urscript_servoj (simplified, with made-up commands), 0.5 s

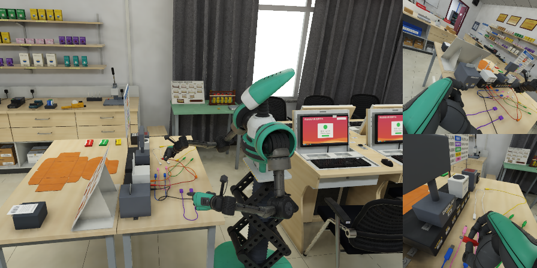R joints 25 31 -27 106 -9 -101 120, 540 -311 115, 52 1 -86, 1 -100 -1, 1, tips 17 35 106, 18 56 109, 6 46 63, -10 44 55, -22 42 51. L joints 1 25 32 107 95 -90 13, 397 283 218, -14 -90 -41, -99 15 1, 72, tips 15 12 123, 15 -106 124, 6 -44 74, -10 -40 67, -21 -39 60. Torso joints 301. Base. Camera 605 1403 934, -16 -92 -35, -99 16 3
right: servoj([0.4378, 0.5417, -0.4660, 1.8504, -0.1621, -1.7631, 2.0880])
right: rq_move(253)
right: set_thumb([0.017, 0.035, 0.106])
right: set_index([0.018, 0.056, 0.109])
right: set_middle([0.006, 0.046, 0.063])
right: set_ring([-0.010, 0.044, 0.055])
right: set_little([-0.022, 0.042, 0.051])
left: servoj([0.0147, 0.4442, 0.5559, 1.8662, 1.6535, -1.5774, 0.2218])
left: rq_move(64)
left: set_thumb([0.015, 0.012, 0.123])
left: set_index([0.015, -0.106, 0.124])
left: set_middle([0.006, -0.044, 0.074])
left: set_ring([-0.010, -0.040, 0.067])
left: set_little([-0.021, -0.039, 0.060])
set_torso([0.301])
set_base([0.000, 0.000, 0.0000])

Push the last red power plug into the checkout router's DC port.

right: servoj([0.4379, 0.5410, -0.4669, 1.8511, -0.1629, -1.7645, 2.0884])
right: set_thumb([0.019, 0.044, 0.101])
right: set_index([0.020, 0.047, 0.103])
right: set_middle([0.006, 0.045, 0.062])
right: set_ring([-0.011, 0.043, 0.055])
right: set_little([-0.021, 0.041, 0.051])
left: servoj([0.0149, 0.4446, 0.5563, 1.8651, 1.6538, -1.5778, 0.2212])
left: set_index([0.016, -0.106, 0.124])
left: set_ring([-0.010, -0.041, 0.067])
left: set_little([-0.021, -0.039, 0.059])
set_base([0.000, 0.093, 0.0001])
